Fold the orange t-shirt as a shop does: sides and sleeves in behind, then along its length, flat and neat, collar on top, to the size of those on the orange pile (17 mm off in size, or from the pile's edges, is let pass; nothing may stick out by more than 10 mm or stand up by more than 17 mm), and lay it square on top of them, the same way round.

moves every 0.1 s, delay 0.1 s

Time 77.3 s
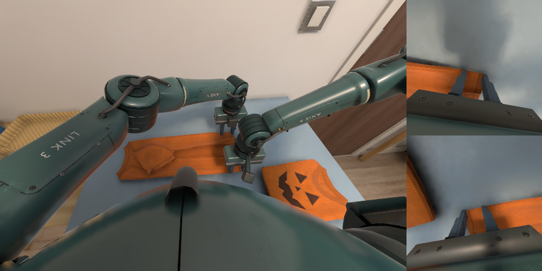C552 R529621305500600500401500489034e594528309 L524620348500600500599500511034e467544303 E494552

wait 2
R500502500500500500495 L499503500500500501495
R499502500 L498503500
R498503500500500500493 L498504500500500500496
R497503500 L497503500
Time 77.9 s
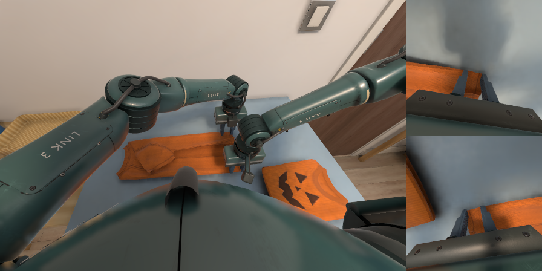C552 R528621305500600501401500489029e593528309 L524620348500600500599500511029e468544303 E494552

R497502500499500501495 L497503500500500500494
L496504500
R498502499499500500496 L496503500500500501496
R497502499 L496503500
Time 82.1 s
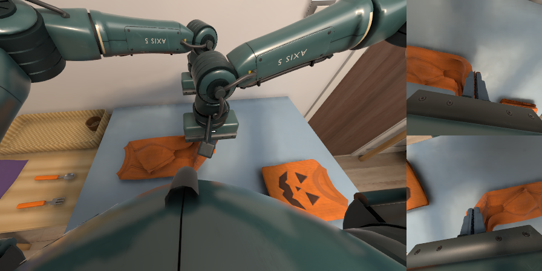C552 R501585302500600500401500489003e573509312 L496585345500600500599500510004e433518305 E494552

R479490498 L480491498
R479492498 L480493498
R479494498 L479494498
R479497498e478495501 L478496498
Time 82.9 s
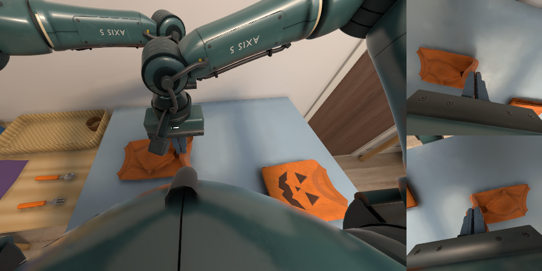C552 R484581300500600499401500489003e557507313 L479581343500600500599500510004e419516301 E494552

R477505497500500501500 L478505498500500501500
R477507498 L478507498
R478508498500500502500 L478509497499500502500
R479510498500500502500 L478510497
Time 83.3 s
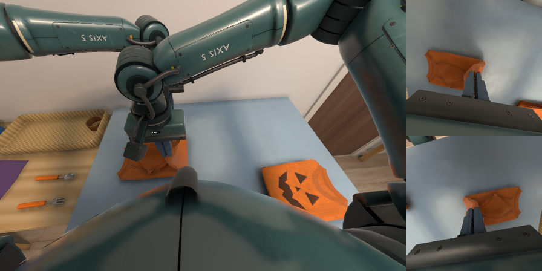C552 R475584299499600499401499489003e548509314 L470584342499600500599501510004e412516298 E494552

R479511498500500503500 L479511497500500502500
R480512498500500503500 L480512498500500503500
R481512498500500503500 L480512498500500503500e492501496
R481513498 L480513498500500503500e491501495
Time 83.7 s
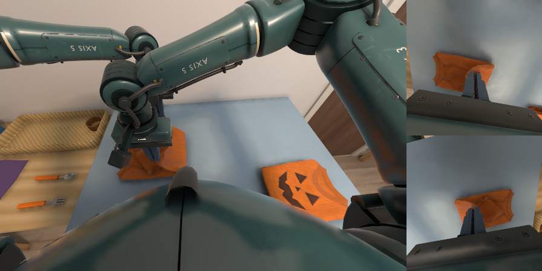C552 R465589298495600499401495489003e539514314 L460589341495600499599505511004e405518296 E494552

R481513498500500502500 L482512498500500502500
R482513498500500503500 L483513498499500502500
R484513498500500503500 L484513499500500502500
R485513498500500502500 L484513499500500502500
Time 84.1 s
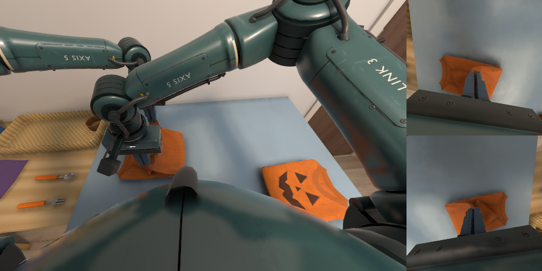C552 R458595297492600499401492489003e533518313 L453594340492600499599508511004e402520294 E494552

R485513498500500502500e487506497 L486513498500500502500
R487512499500500502500 L487512498500500502500
R489510499500500502500 L488511498500500502500
R491508499 L491508499
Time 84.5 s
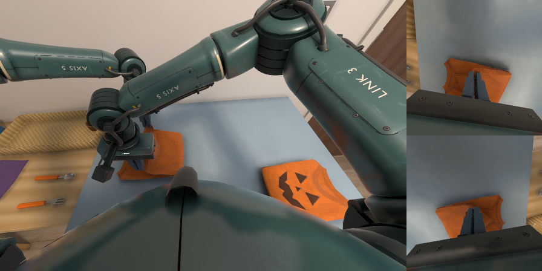C552 R452600296489599499401489489003e528521312 L447600339490599499599511511004e399522293 E494552

L496504500
R499501500
hold
hold
L500500500
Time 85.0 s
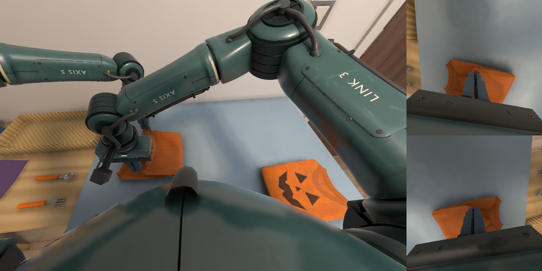C552 R451601296489599499401489489003e527522312 L446601339489599499599511511004e399522293 E494552

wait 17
R497503500 L498501500
R494506501 L495503499500500501500
R490509500500500501500 L492507499
R489511500 L489511499500500501500
R487513499500500501500 L487514499500500501500
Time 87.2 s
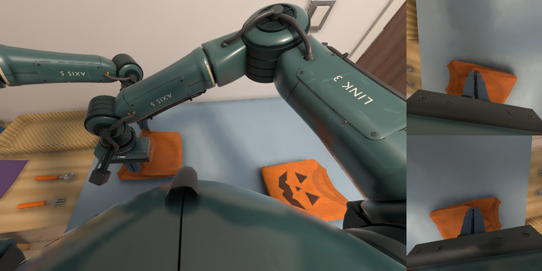C552 R448603296488599499401488489003e524525311 L444603339488599499599512511004e397523292 E494552

R486515499500500501500 L486515498500500502500
R486516498 L485516498
R486516498500500501500 L485516498
R486516498 L486516498
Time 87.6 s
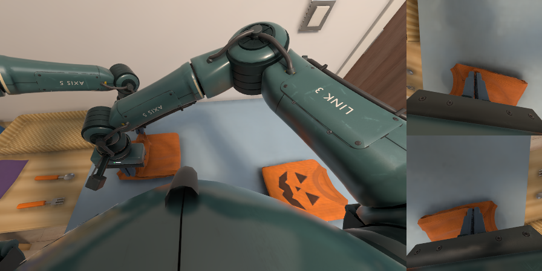C552 R443609296487599499401487489003e520529310 L439608339486599499598514511004e396526291 E494552

R487515499500500501500e489516495 L488515499
R490512499e493518497 L490512499500500501500
R493509499e495515498 L492510499
R496506500e498509498 Le500501500
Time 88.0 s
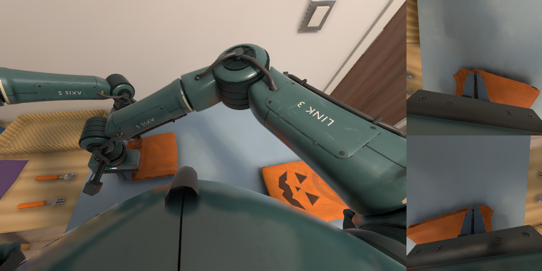C552 R437615295486599498402486489003e515537307 L433615338486599498598514511004e393529290 E494552

L498502500
hold
hold
hold
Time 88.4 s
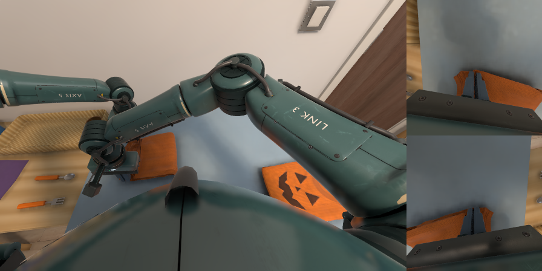C552 R437616295486599498402486489003e515538307 L432616338486599499598514511004e393529290 E494552

hold
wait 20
R499499500500501501513 L499500500499500501512
R498499500500501502527 L498499500499500502526
R497499500500500503500 L497499500
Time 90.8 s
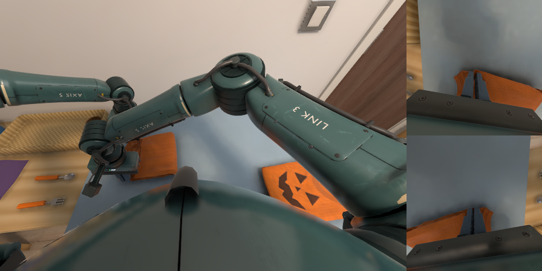C552 R436616295485599499402485490012e515537307 L432616338484599498598516511014e394529290 E494552

R496499500499500503530 L497498500500500502527
R497498499499500503500 L497498500500500503500
R497496499 L498496500500501503500
R498492500500500501500 L498492500
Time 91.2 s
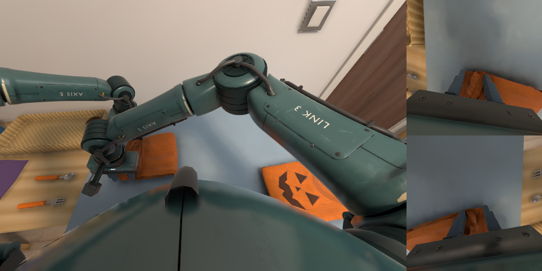C552 R435615295481598498402481490042e516537308 L431615338481598498598519510041e394528290 E494552

R498486500500500501500 L498487500
R500480500 L500481500
R502478500 L502478500
R502485500 L502484500
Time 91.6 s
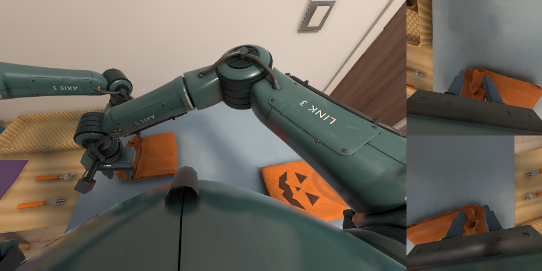C552 R435608295480598498403480490042e517533309 L431607338481598498598519510041e393525289 E494552

hold
R500499500
hold
R500500500
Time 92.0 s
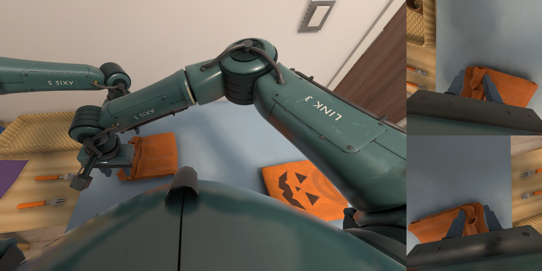C552 R435606295480598498403480490042e518532309 L431606338481598498598519510041e393524289 E494552

L500500500
R499501500
hold
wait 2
R504498500 L504497500500499501500
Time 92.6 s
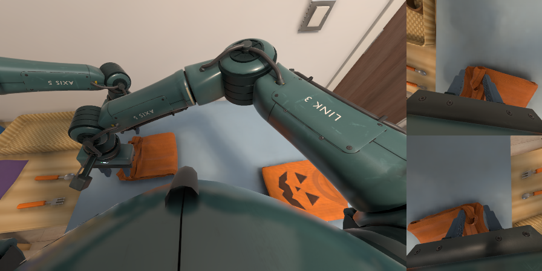C552 R435607295480598498403480490042e517533309 L431606338481598498598519510041e393524289 E494552

R508495501500500501500 L508494501500499502500
R513492502 L513492502500500502500
R516491503500500502500 L516492502500500502500
R521492503500500502500 L521493502500500502500
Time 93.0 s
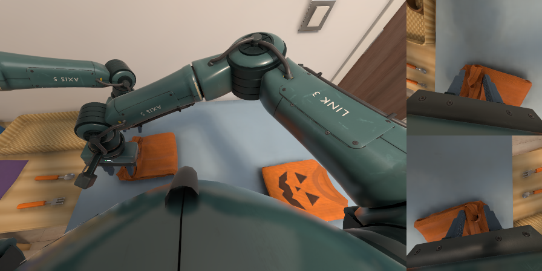C552 R440604295479598498403478490042e523530311 L435603338478598498597522510041e397522291 E494552

R525493504500500502500 L526493502500500502500e521495513
R530494505500500502500 L530495503500500502500e526494515
R533495506500500502500 L533496503500500503500
R535498506499500502500 L535498503
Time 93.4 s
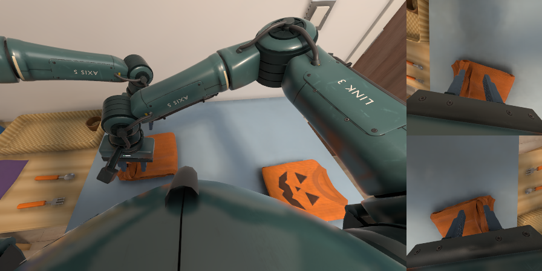C552 R452601298475597498404475490042e536527316 L447601339475597498596526511041e407520297 E494552

R536499506499500502500 L536500503499500502500
R535500506500499503500 L534502504499500502500
R533502506 L533503503500500503500
R529504505500500502500 L529504503
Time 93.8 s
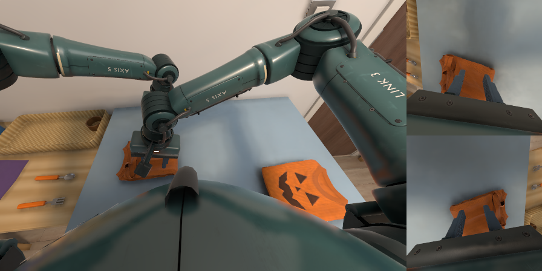C552 R466601300471596497405471489042e552526318 L462601341471596497595529510041e420522303 E494552

R525505504499500502500 L525505502500500502500
R520506503 L519506502500500502500
R514506502500500501500 L515506502500500502500
R510506501500500501500 L510506501
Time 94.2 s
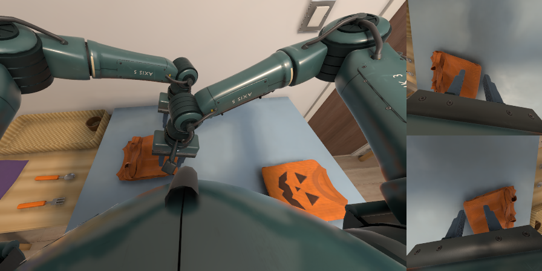C552 R474603301469595497405469490042e560527318 L470603341469595496594532510041e427524305 E494552

R507505501500500501500 L506505501500500501500
R503503500 L503503501
L501501500
hold
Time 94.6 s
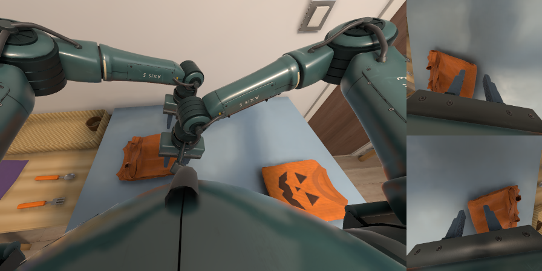C552 R477605302468595497406468490042e564528318 L473605342467594496594533511041e432526306 E494552

R500500500
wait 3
R500499501
hold
hold
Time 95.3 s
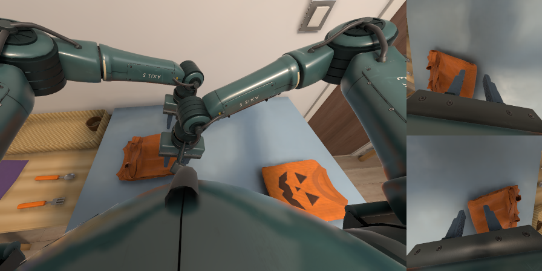C552 R477605302468595497406468490042e564528318 L472605342467594496594533511041e432526306 E494552

hold
R500501499500500500492 L498501500500500499508
R500502499 L495502500500501497500
R499503499499500499500 L493503500500501496500
R498504499500501498500 L492504500500500495500
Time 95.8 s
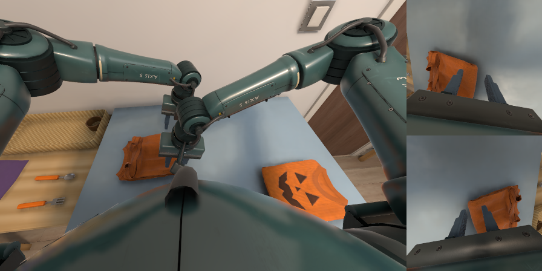C552 R477605302469595496406468490034e564529318 L471606342471596497595530510049e428526305 E494552

R497506499500500498500 L492505500501500494500
R497508499500500498500 L492507500501500493500
R498511500500500498500 L493510500501500492500
R498513500501500497500e490502501 L494512500500500493500
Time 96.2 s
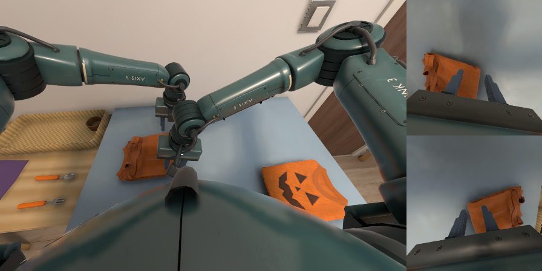C552 R476609301471596497405471490034e560530319 L468609342480598498597520510049e421527304 E494552

R497515499e490504501 L495514499500500495500
R497516499500500499500e492506501 L496515499500500496500
R498516500 L497515500
R499515500 L498513500
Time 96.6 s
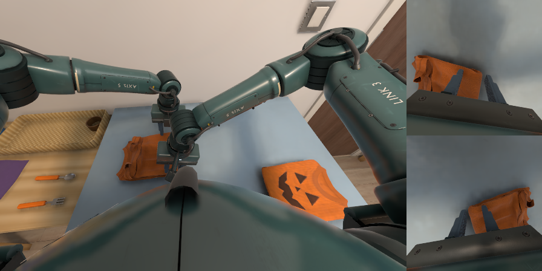C552 R474616301473596497404473490034e556533319 L466615342486599498598514510049e417531303 E494552

R500513500 L499512500
R500510500 L499509500
R499505500
L500502500
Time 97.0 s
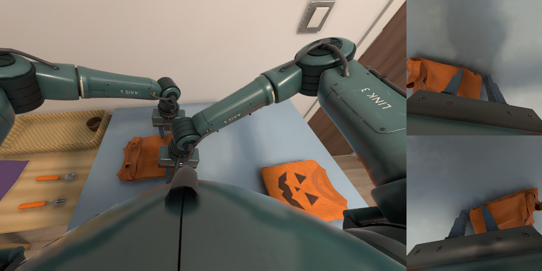C552 R474620301473596497404473490034e556536319 L465619342486599498598514510049e417533303 E494552

hold
hold
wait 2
R500500500500500500496 L500500500501500500494
R500500500500500499492 L500500500501500500489
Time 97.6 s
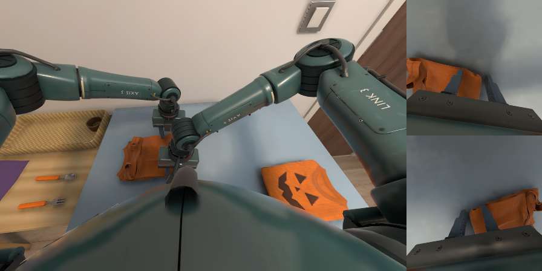C552 R474620301473596497404473490030e556536319 L465619342486599498598514510046e417534303 E494552

hold
R500501500500500500496 L502501500500500500493
R501501500
R502501500500500500496 L503501500500500500495
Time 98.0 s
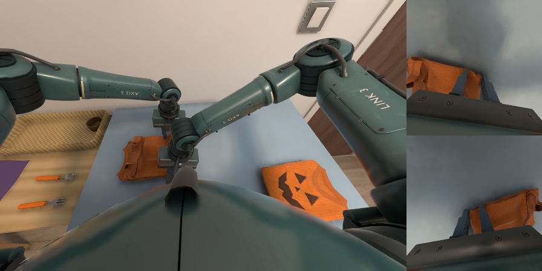C552 R474620301474596497404474490023e555536319 L466619342486599499598514510032e417533303 E494552

L502500500
R501500500500500500496 L503500500500500500494
R501500500
R501501500500500500495 L503501501500500500494
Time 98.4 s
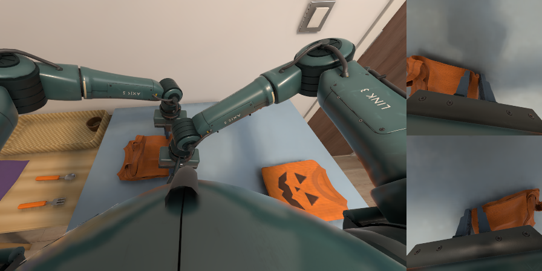C552 R475620301474596497404474490015e556536319 L467619342486599499598514510021e418534304 E494552

R501501500
R501501500500500500497 L503500500500500500494
R501501500 L503500500
R502501500500500499497 L503501501500500499495
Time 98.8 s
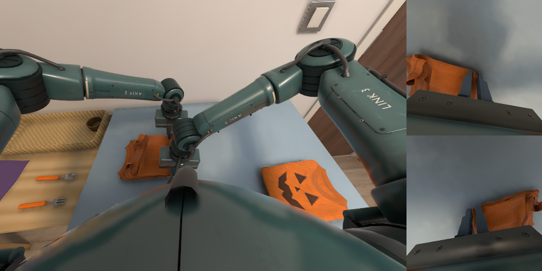C552 R475620301473596497404473490010e556536319 L468619342485599499598515510012e419534304 E494552

L502501501
hold
R501502500500500500500
L501501500500500500495
hold
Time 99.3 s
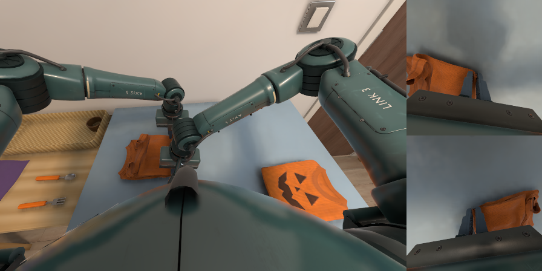C552 R475620301474596497404474490008e556536319 L468619342486599499598514510009e420534304 E494552

hold
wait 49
R500498500500500498500 L499498500
R499494500 L498494500
R498491500500500497500 L497491501501499498500
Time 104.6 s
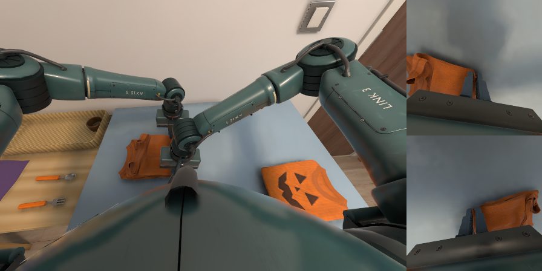C552 R475619301475597498404475490007e556535319 L468618342486599499598514510008e419533304 E494552

R497488500 L498489500
R496485500500500497500 L498486500500500498500
R498483500500500497500 L498483500500500498500
R498481500500500496500 L498481500500500497500
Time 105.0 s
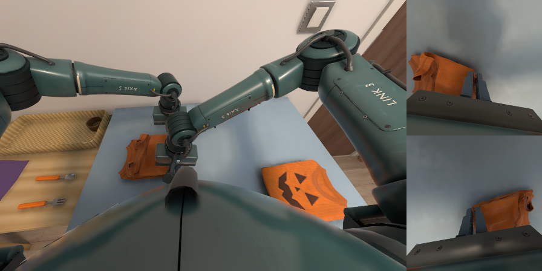C552 R474614301479598498403478490007e554531319 L467613342489599499599511511007e416530302 E494552

R498479499500500496500 L499479500500500497500
R498476499500500496500 L499477501500500497500
R499474500500500496500 L500475500500500498500
R500473500501500495500 L501474500500500497500
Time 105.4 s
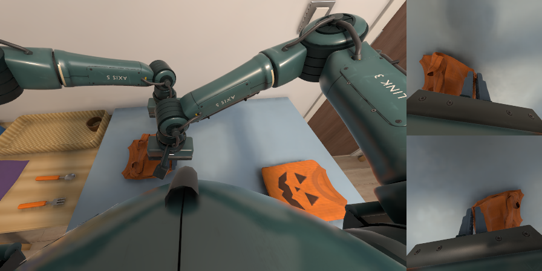C552 R474606301483599498402483490007e552526318 L467605342493600499599507511007e413527301 E494552

R501471500501500495500 L503472500500500497500
R501470500500500495500 L503472500500500496500
R502469500500500495500 L505471501501500496500e497485495
R504469500500500495500e498479493 L506471501501500496500
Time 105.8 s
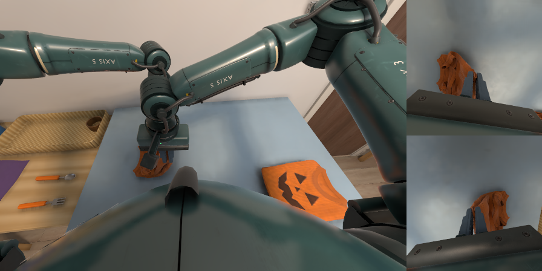C552 R474594301490599499401490489007e550519317 L468594342497600500599503511007e410522299 E494552

R505469500501500495500e499479493 L507471501500500497500
R506469501501500495500e499482494 L508471501500500497500
R507470501500500494500e500483494 L509472502500500496500
R508471501500501494500 L509473501500500496500
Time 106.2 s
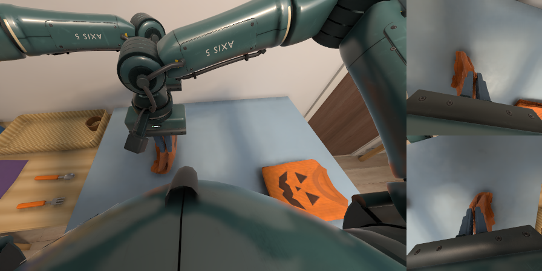C552 R476578301498600500401498489007e550509314 L471580342503600501599497511007e410515297 E494552

R508472501501500495500 L509474501500500496500
R509475501501500495500 L510476501501500497500
R509477501500500495500 L511478502501500497500
R509479501500500496500 L510480502500500497500
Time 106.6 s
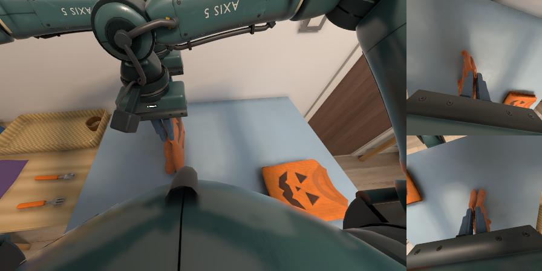C552 R480567302506600501401506490007e551503311 L475569343508600501599492510007e411511296 E494552

R509481500500500496500 L509482501500499497500
R509483501500500496500 L509483501500499497500
R508485501500500497500 L509485501501500498500
R507487501501500497500 L508488501500500498500
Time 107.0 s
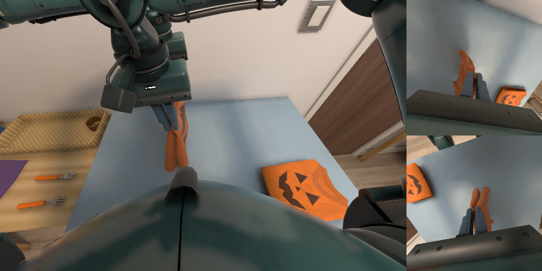C552 R484559302512599500401512489007e552499310 L479561343512599501599488511007e413509297 E494552

R506489500501500497500 L507490501500500498500
R505492500 L505492501
R505494501500500498500 L504494501500500499500
L503497501500500499500
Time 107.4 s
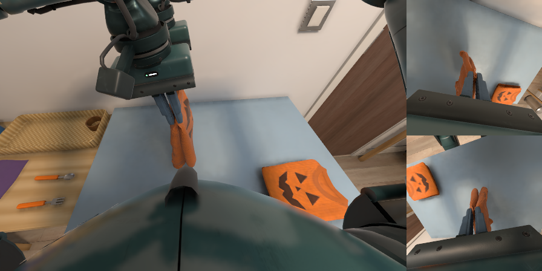C552 R486555302514599501402514489007e553498309 L482557343514599502598486511007e415508297 E494552

R501499500
L500500500
hold
hold
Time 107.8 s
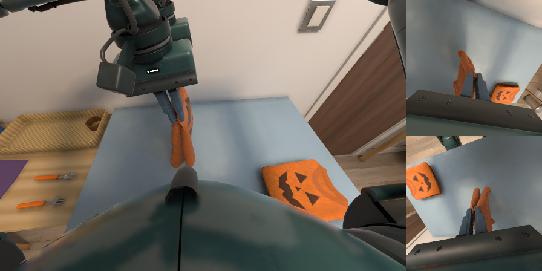C552 R487554302516599501402516489007e553497308 L482557344515599502598485511007e415508297 E494552

hold
hold
hold
hold
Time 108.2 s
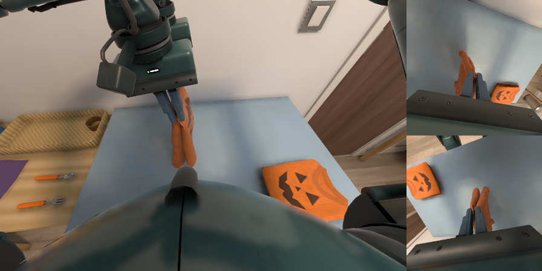C552 R487554302516599501402516489007e553497308 L482557344515599502598485511007e415508297 E494552

hold
hold
hold
hold
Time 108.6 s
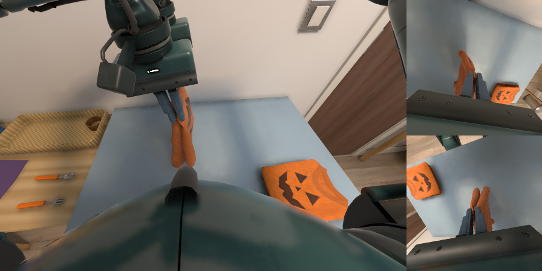C552 R487554302516599501402516489007e553497308 L482557344515599502598485511007e415508297 E494552

hold
hold
B497497500
B493492500
B488485500
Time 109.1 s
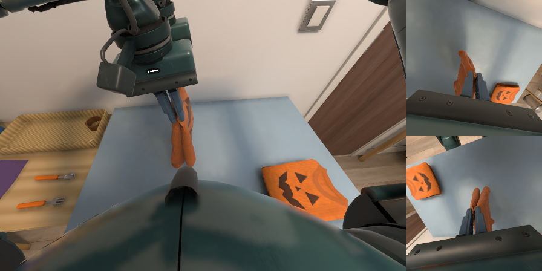C552 R487554302516599501402516489007e554497308 L482557344515599502598485511007e416508296 E494552

R501499499 B484480500
B480476500
B478473500
B475469500
